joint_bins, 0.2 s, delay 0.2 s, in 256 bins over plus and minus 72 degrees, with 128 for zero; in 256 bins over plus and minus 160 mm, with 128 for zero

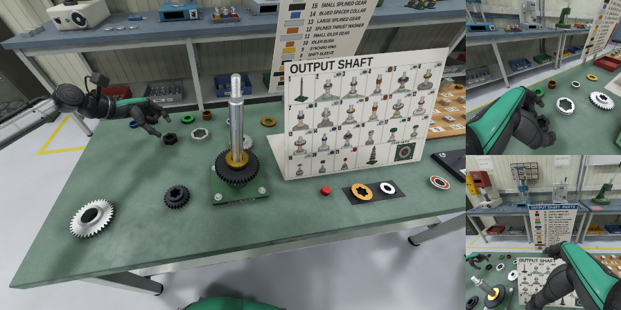R joints 124 69 -61 93 -71 86 -132, 502 -258 461, 0 61 -79, 100 0 0, 96, tips 15 -12 123, 21 106 124, 4 106 125, -13 107 122, -28 104 102. L joints 60 68 -47 90 104 -48 14, 603 286 80, -5 -61 -79, -100 7 1, 36, tips 15 -11 125, 15 -82 126, 6 -43 74, -10 -40 66, -21 -39 59. Torso joints 155. Base. Camera 192 10 431, 66 9 -75, 11 -99 -3

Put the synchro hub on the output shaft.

128 128 128 128 128 128 128 255 128 128 128 128 128 128 128 128 128 128 128 128 128 128 128 126 126 128 125 129 129 125 99 128 128 128 128 128 128 128 128 128 128 128 128 128 128 128 128 128 128 128
